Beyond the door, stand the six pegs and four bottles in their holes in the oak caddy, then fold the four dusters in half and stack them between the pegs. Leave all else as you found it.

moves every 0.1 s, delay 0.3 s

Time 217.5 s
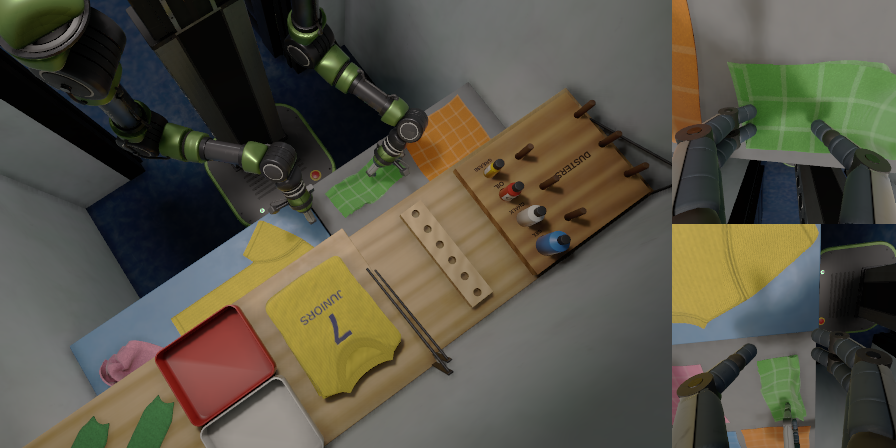C579 R469815324500600500444500583060t500461645i512538647m488538647e375761358 L530841363500600500420500440060t500539645i512462647m488462647e476762420

L497500499
L497499499
hold
L497500500
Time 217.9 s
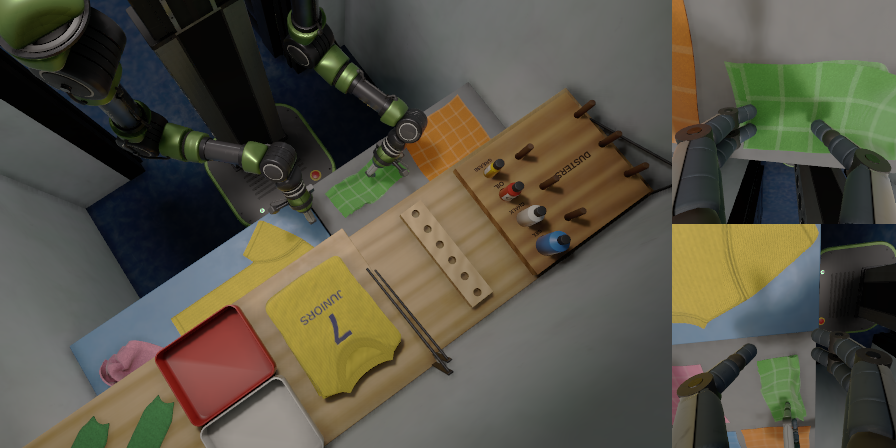C579 R469815324500600500444500583060t500461645i512538647m488538647e375761358 L530841362500600500420500440060t500539645i512462647m488462647e476762420

L498504500
L498509501
L499508501
hold
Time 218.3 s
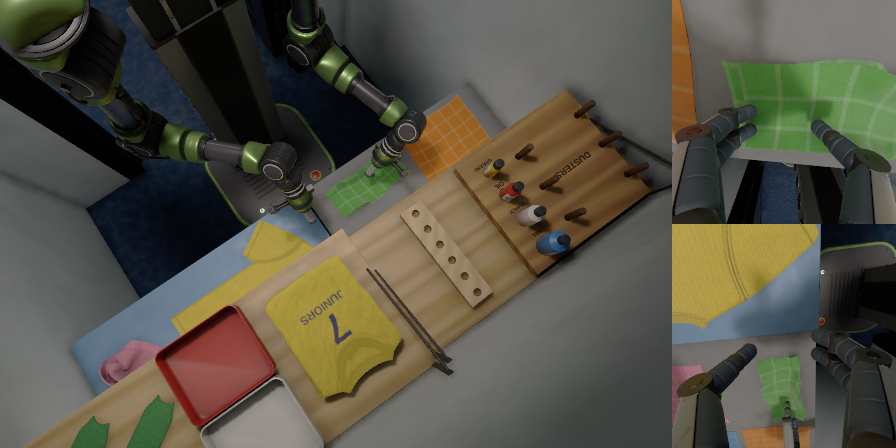C579 R469815324500600500444500583060t500461645i512538647m488538647e375761358 L529842362500600500420500440060t500539645i512462647m488462647e476762421

hold
hold
hold
L499501500
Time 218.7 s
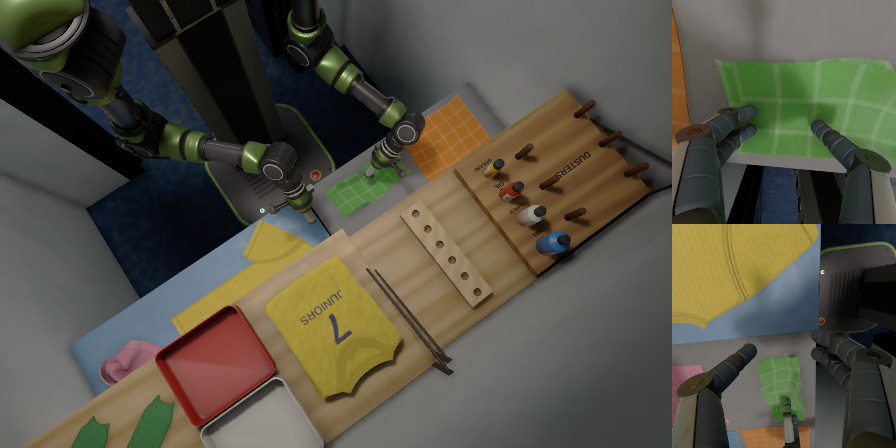C579 R469815324500600500444500583060t500461645i512538647m488538647e375761358 L529844362500600500420500440060t500539645i512462646m488462647e476762420

hold
Li500499500
L499501501
hold
L500502501
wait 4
Li500499501
hold
hold
Lt500495500i500505500m500505500
hold
L499501500t500495500
Lt500495500i500505500m500505500
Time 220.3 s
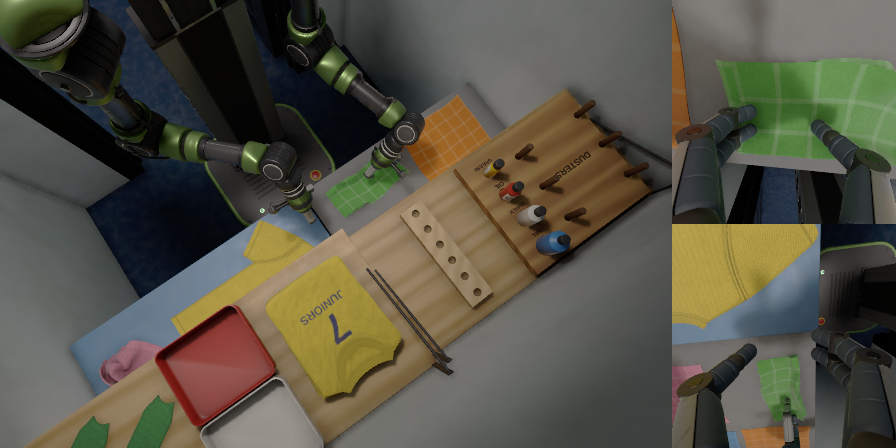C579 R469815324500600500444500583060t500461645i512538647m488538647e375761358 L529844362501600500420501440058t500538645i512463647m488463646e476762420

Lt500495500i500505500m500505500
L499502500t500495500i500501500m500505500
Lt500495500m500505500
L499502501t500495500i500499500m500505500
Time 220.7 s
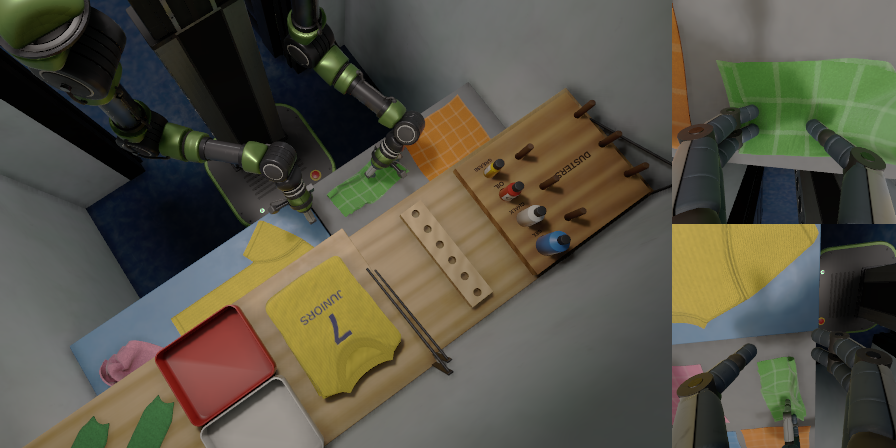C579 R469815324500600500444500583060t500461645i512538647m488538647e375761358 L529844362501600500420501440049t500532645i512465647m488466647e476762420

Lt500495500
Lt500495500m500505500
Lt500495500
Lt500495500m500505500
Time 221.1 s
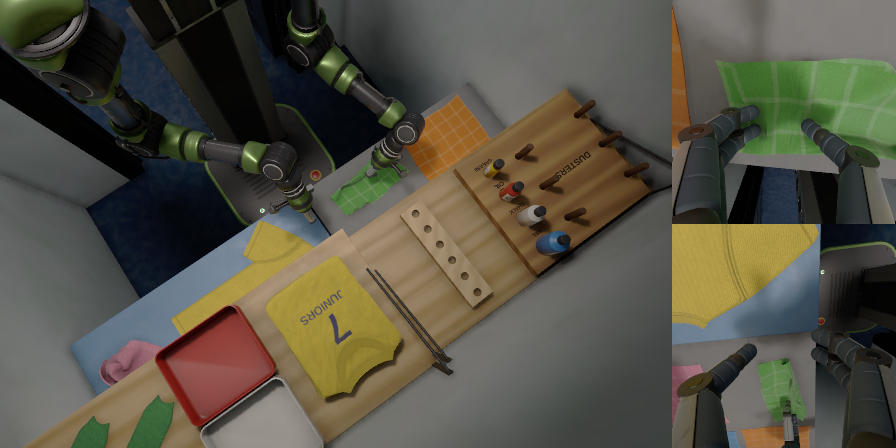C579 R469815324500600500444500583060t500461645i512538647m488538647e375761358 L529844362501600500420501440043t500526645i512465646m488467647e476762420

Lt500495500m500501500
L499501501t500494500
Lt500494500
L499502501t500494499
Lt500493499m500501500
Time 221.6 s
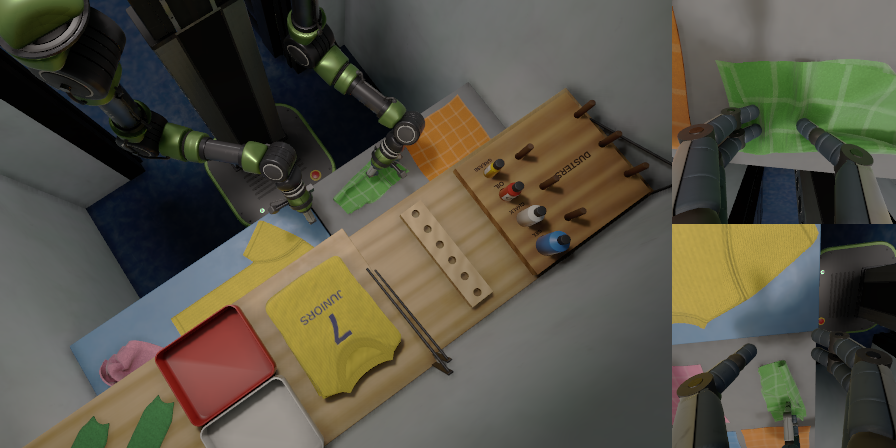C579 R469815324500600500444500583060t500461645i512538647m488538647e375761358 L529844362501600500420501440038t500522646i512465646m488468647e476762420

hold
Lt500494500
Lt500495500
Lt500498499m500501500
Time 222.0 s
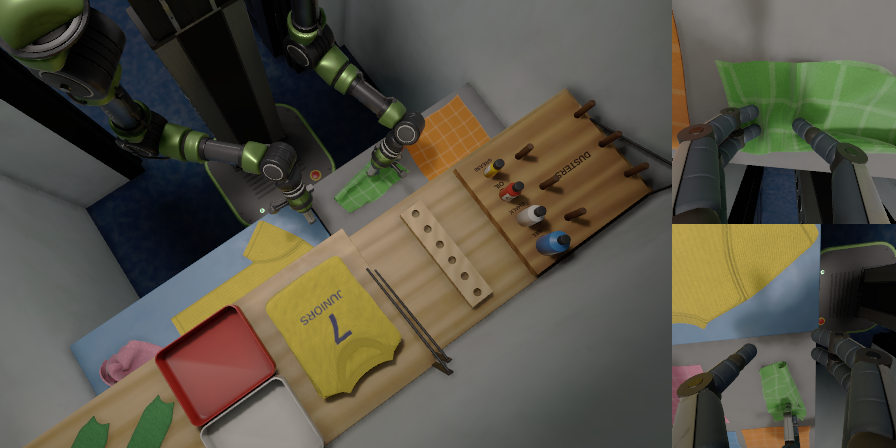C579 R469815324500600500444500583060t500461645i512538647m488538647e375761358 L529844362500600500420500440033t500516646i512465646m488467647e476762420

Lt500489495i500509499m500509499
Lt500480490i500517497m500517496
L500501501t500475486i500522495m500522494
Lt500481490i500518496m500518495
L499500500i500513496m500514496
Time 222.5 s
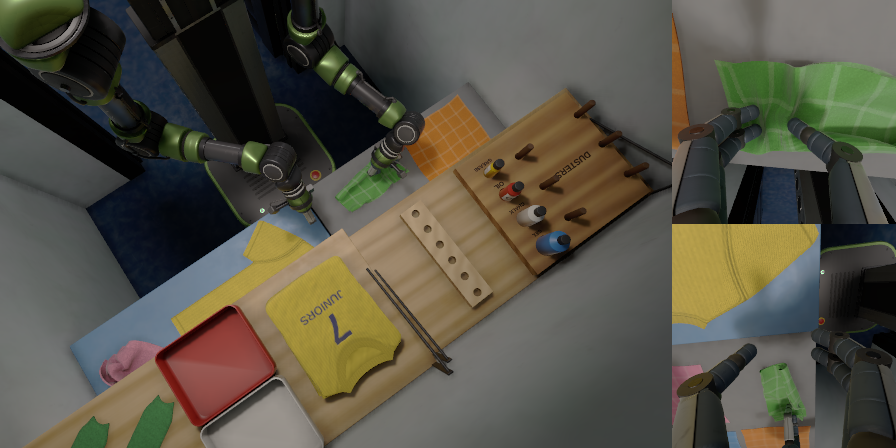C579 R469815324500600500444500583060t500461645i512538647m488538647e375761358 L529844362500600500420500440015t500505642i512471646m488474646e476762420

L499501500t500490495i500513496
L499502500t500489495i500514496m500514496
Lt500488494
Lm500515496
Lt500487493i500515496m500516495
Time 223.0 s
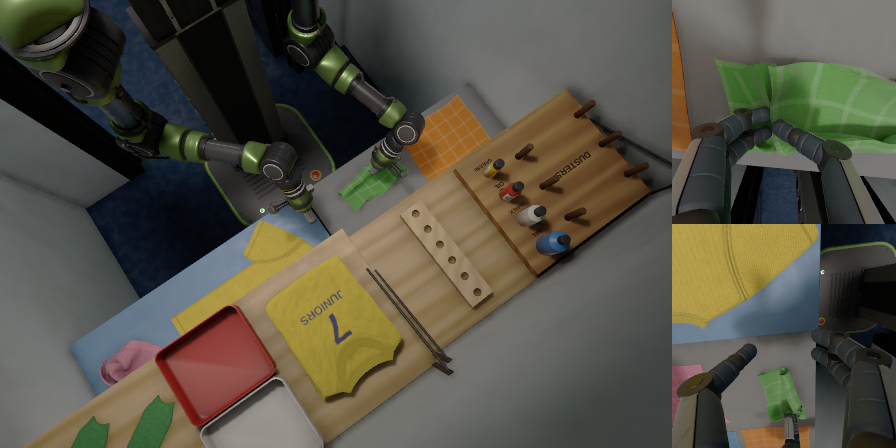C579 R469815324500600500444500583060t500461645i512538647m488538647e375761358 L529844362500600500420500440000t500496639i512479645m488480645e476762420

hold
L499502501t500487492i500515495
Lt500486492i500516495
L499502501m500517495
Lm500517494
Li500517494
L499502501t500486491m500518494
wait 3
L499501500
hold
L499502501m500518493
Lt500485491
hold
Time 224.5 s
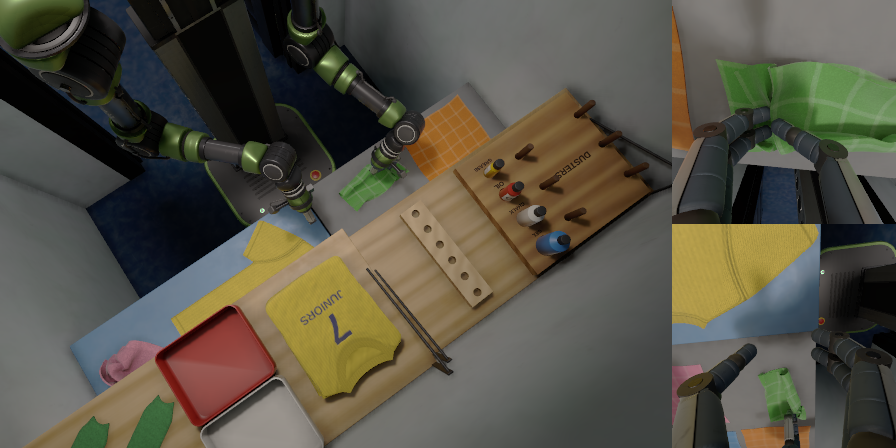C579 R469815324500600500444500583060t500461645i512538647m488538647e375761358 L529844362500600500420500440000t500495640i512479646m488480646e476762420

hold
Li500517494
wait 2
L499495499
L497488498
L495478496
L494470495t500486491i500515494m500518493
L494464494500499500500
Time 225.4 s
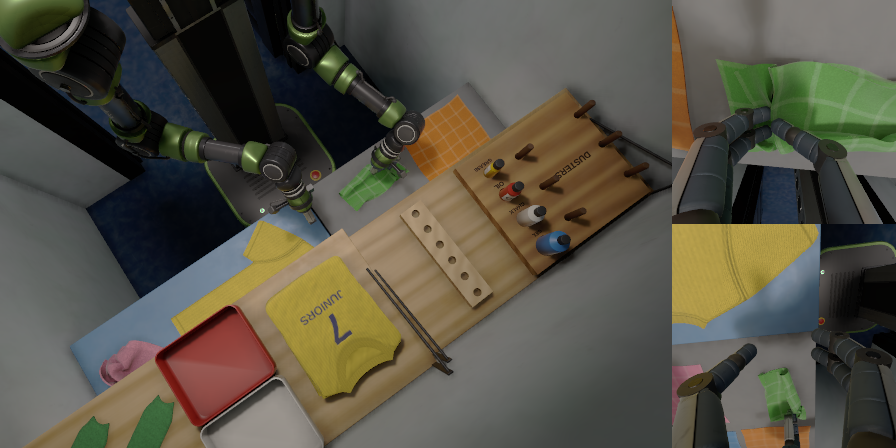C579 R469815324500600500444500583060t500461645i512538647m488538647e375761358 L529843362500600500420500440000t500494640i512481645m488481646e476762421

L494461493500497501500i500515494m500518493
L496460493499495501500
L497460493498493502500t500485490
L498461494498491502500
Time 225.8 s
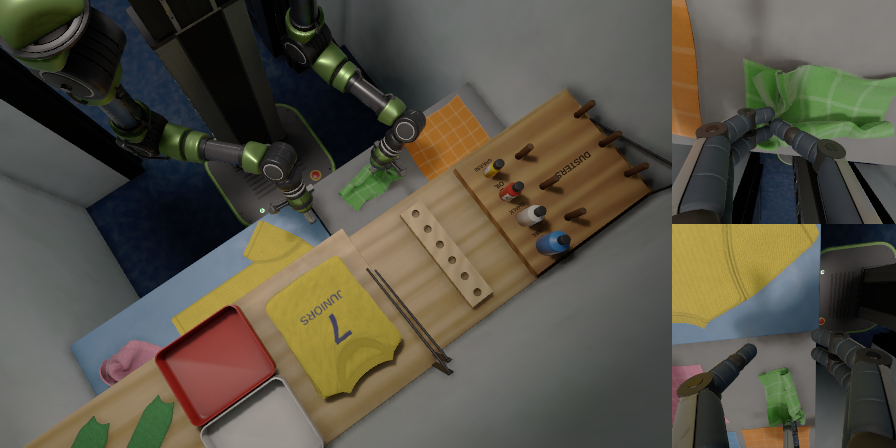C579 R469815324500600500444500583060t500461645i512538647m488538647e375761358 L527833360500600500420500440000t500494640i512482645m488482646e474762422

L499461494498490503500
L500461494498489503500
L499462494498490503500
L499467495498491502500
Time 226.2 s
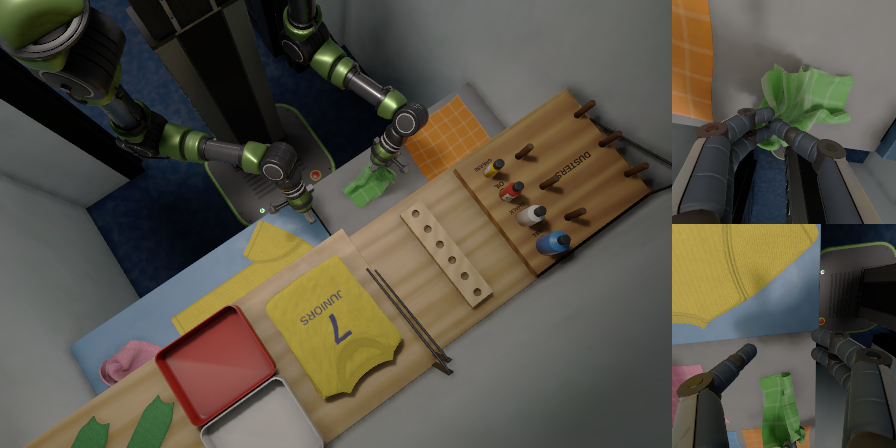C579 R469815324500600500444500583060t500461645i512538647m488538647e375761358 L527820357499600498426498433000t500494640i512482645m488482646e472762423

L499474496498493502500
L499484498
hold
hold
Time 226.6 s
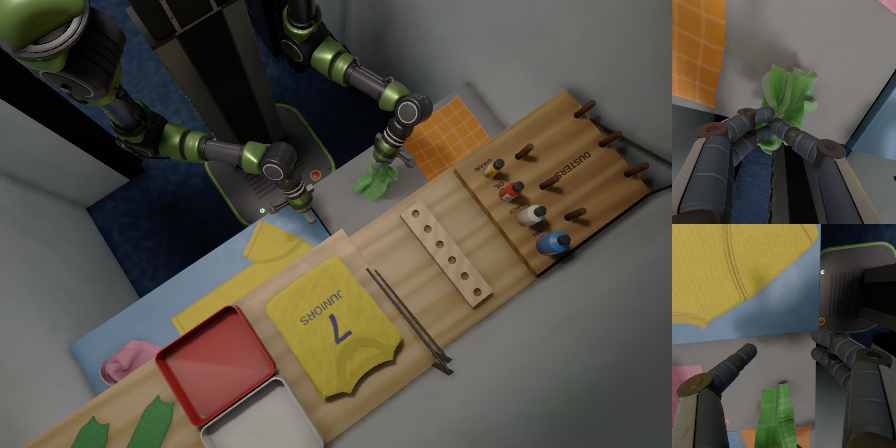C579 R469815324500600500444500583060t500461645i512538647m488538647e375761358 L527809355496600496434494425000t500494640i512482645m488482646e472762423

hold
hold
hold
hold
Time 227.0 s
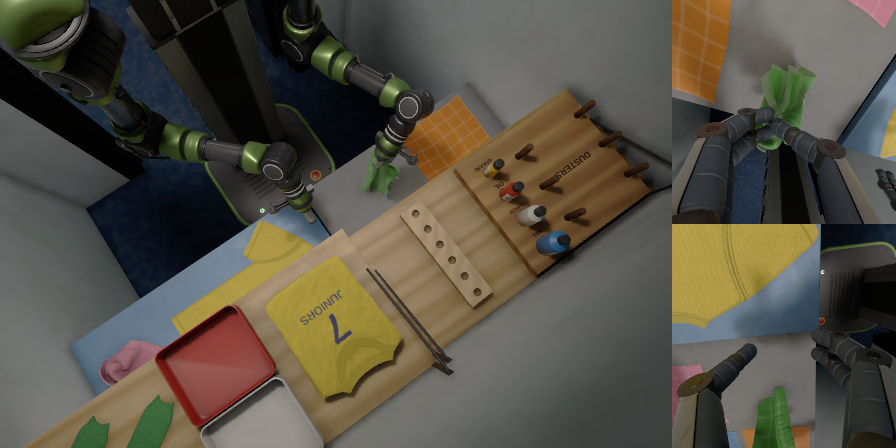C579 R469815324500600500444500583060t500461645i512538647m488538647e375761358 L526806355495600495436493424000t500494640i512482645m488482646e473762423

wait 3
L500498501500499500500
L501494501499496500500
L503488502498493501500
L506479502497488501500
L509472503496484502500
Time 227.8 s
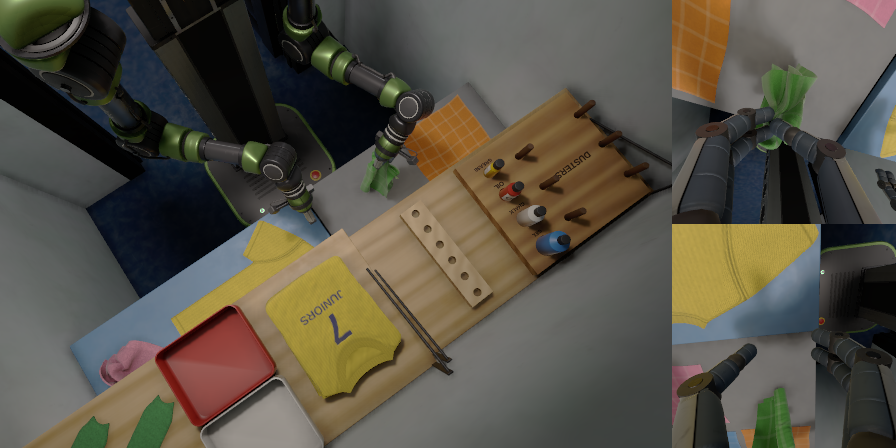C579 R469815324500600500444500583060t500461645i512538647m488538647e375761358 L527805355495600495436493423000t500494640i512482645m488482646e472762423

L513467505495482502500
L516465507494481502500
L520465509493481502500
L523464511492481502500
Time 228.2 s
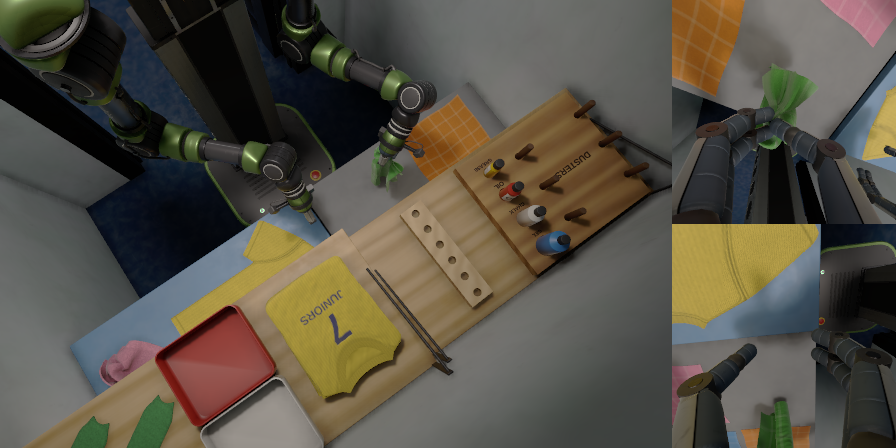C579 R469815324500600500444500583060t500461645i512538647m488538647e375761358 L529798355494599490449488415000t500494640i512482645m488482646e471762423

L526464514491482501500
L528464515491482501500
L530464517490482501500
L530464517490482501500
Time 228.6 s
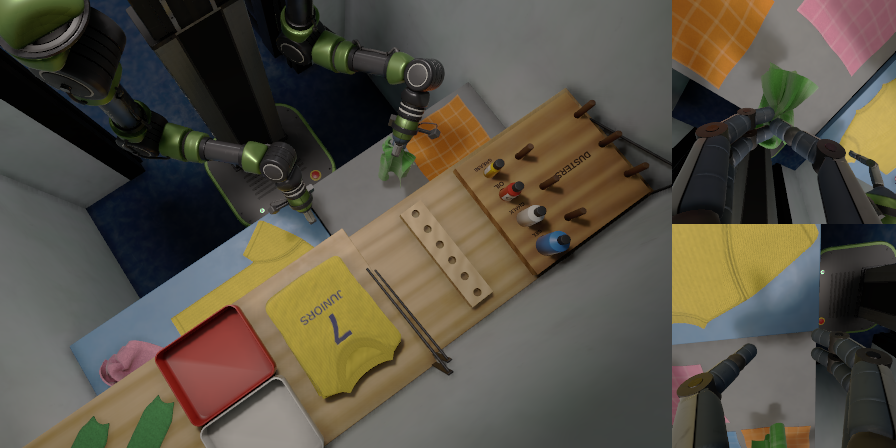C579 R469815324500600500444500583060t500461645i512538647m488538647e375761358 L537786358495598480469479407000t500494640i512482645m488482646e471762422

L530464517490482500500
L530464516490482500500
L530464516490482500500
L530464517490482501500
